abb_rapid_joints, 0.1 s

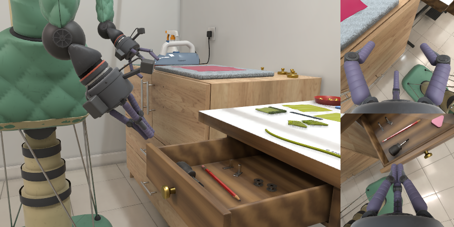R joints 85 0 63 94 104 37 -8, 214 -521 115, 62 -13 -78, -4 -99 13, 2. L joints 15 16 48 117 136 42 3, 425 65 207, 56 -57 -60, -45 -82 35, 102. Torso joints 235. Camera 15 -1096 295, 39 89 -22, 92 -40 0
T_ROB_R: MoveAbsJ [84.9,0.1,63.4,93.8,103.6,36.9,-8.4], vmax, fine, tool0;
T_ROB_R: g_MoveTo 2.0;
T_ROB_L: MoveAbsJ [14.7,15.7,48.3,117.4,136.1,41.6,2.8], vmax, fine, tool0;
T_ROB_L: g_MoveTo 102.0;
Set_torso [234.6];

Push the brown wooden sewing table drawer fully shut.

T_ROB_R: MoveAbsJ [87.6,9.8,63.0,82.8,97.8,33.2,-15.2], vmax, fine, tool0;
T_ROB_R: g_MoveTo 0.0;
T_ROB_L: MoveAbsJ [14.7,15.7,48.3,117.3,136.2,41.6,2.8], vmax, fine, tool0;
